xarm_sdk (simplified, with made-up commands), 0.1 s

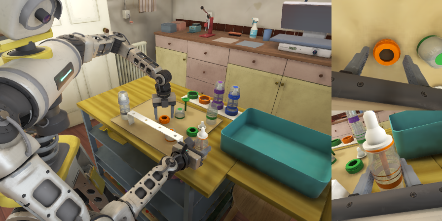R 509 103 55, 72 67 -19, 69 -73 0, 50. L 374 362 34, 0 1 -100, 100 8 0, 69. Base. Camera 337 -503 603, 4 85 -53, 100 -6 -2
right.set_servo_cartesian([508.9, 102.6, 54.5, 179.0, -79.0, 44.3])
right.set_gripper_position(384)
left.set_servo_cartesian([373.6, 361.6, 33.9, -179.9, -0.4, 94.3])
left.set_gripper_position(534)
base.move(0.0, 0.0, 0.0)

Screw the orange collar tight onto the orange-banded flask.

right.set_servo_cartesian([509.1, 102.5, 53.6, 179.7, -78.8, 43.5])
right.set_gripper_position(311)
left.set_servo_cartesian([374.1, 361.3, 21.6, -179.8, -0.3, 94.4])
base.move(0.0, -0.1, 0.0)
